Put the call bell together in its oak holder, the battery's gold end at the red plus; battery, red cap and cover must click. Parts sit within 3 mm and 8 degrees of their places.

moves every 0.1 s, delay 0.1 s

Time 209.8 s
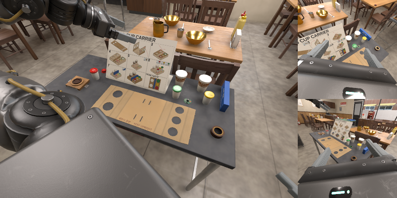C548 R584578275460507592587472540110e627595155 L481553382575550544544512411110e376535323 E546548

hold
B500500498
B500500491
B500500482
B500500473
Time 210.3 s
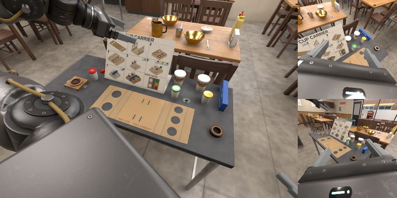C548 R584578275460507592587472540110e628595156 L481553382575550544544512411110e376535322 E546548

R501500499 L502500500 B500500464
B500500456
B500500449
B500500443
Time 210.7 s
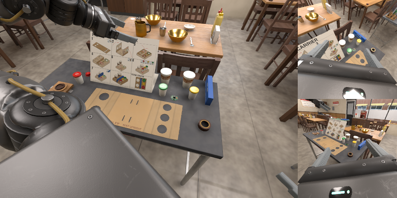C548 R584578275460507592587472540110e629595157 L482553382575550544544512411110e374535321 E546548

L501499499 B500500438
R501500499 B500500431
B500500426
L501500500 B500500423
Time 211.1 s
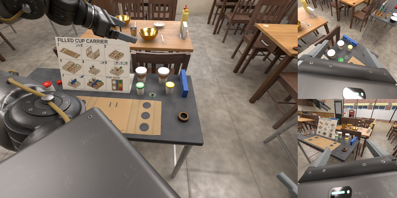C548 R584578275460507592587472540110e629595159 L482553382575550544544512411110e373535320 E546548

B500500423
B500500419
B500500418
B500500419
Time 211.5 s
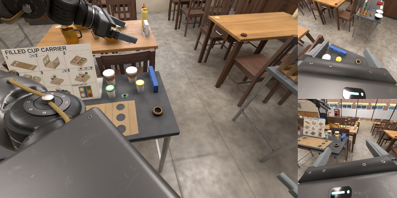C548 R584578275460507592587472540110e629595158 L482553382575550544544512411110e373535320 E546548

B500500419
B500500422
B500500426
B500500430
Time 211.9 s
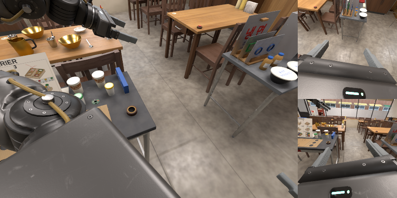C548 R584578275460507592587472540110e629595158 L482553382575550544544512411110e374535320 E546548

B500500436
R499500500 B500500441
B500500448
L499500500 B500500455
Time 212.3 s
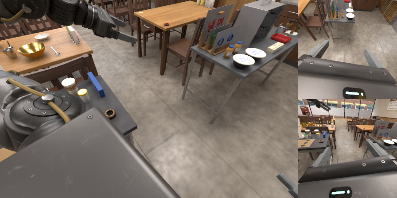C548 R584578275460507592587472540110e628595157 L482553382575550544544512411110e374535322 E546548

B500500462
B500500471
L499500500 B500500480
R499500501 L498500500 B500500489
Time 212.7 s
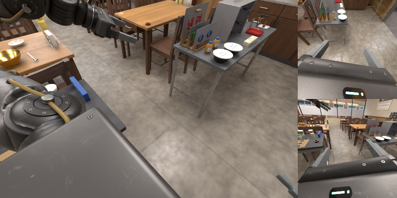C548 R584578275460507592587472540110e628595155 L482553382575550544544512411110e376535323 E546548

B498500496
B491500500
L499499499 B479500501
B467500501
